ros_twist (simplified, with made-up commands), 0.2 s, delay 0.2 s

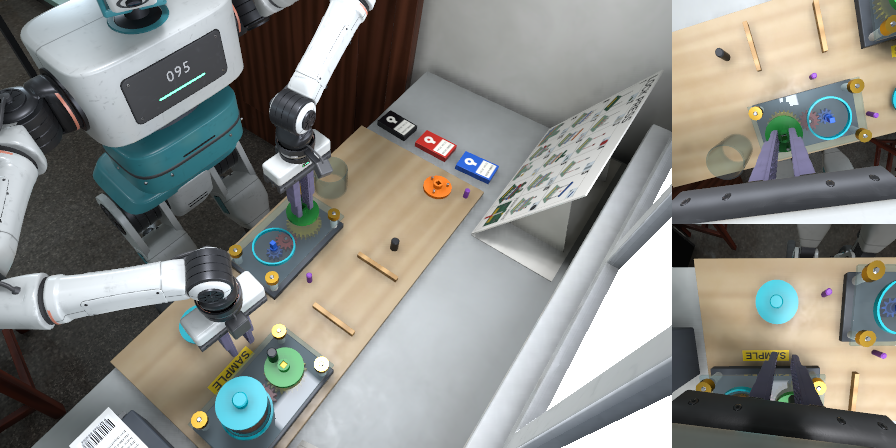R 474 -206 62, 0 0 -100, 7 100 0, 26. L 361 71 100, 0 0 -100, -4 -100 0, 19. Base. Camera 820 -324 909, -38 42 -82, 73 68 0

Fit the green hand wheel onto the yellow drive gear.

right_twist: {linear: {x: 0.000, y: 0.000, z: 0.000}, angular: {x: 0.00, y: 0.00, z: 0.00}}
right_gripper: {position: 0.026}
left_twist: {linear: {x: -0.001, y: 0.000, z: -0.009}, angular: {x: 0.00, y: 0.00, z: 0.00}}
left_gripper: {position: 0.000}
cmd_vel: {linear: {x: 0.000, y: 0.000}, angular: {z: 0.00}}
